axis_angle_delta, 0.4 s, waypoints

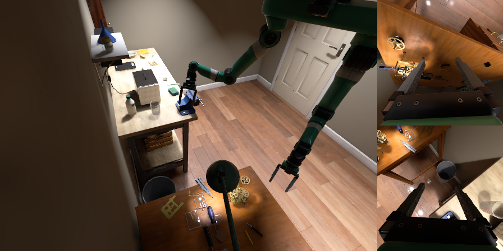R 302 -510 1097, 50 17 -85, 32 -95 0, 80. L 330 199 906, 48 0 -88, 0 100 0, 80. Base. Camera 1043 125 1845, -55 -45 -70, -64 76 1

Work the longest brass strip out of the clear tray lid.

right position: 0.0 0.0 0.0; rotation: 0.11 -0.81 -0.58 0.1
left position: 0.0 0.0 0.0; rotation: 0.88 0.40 0.26 0.1
base: 5.3 0.1 14.0
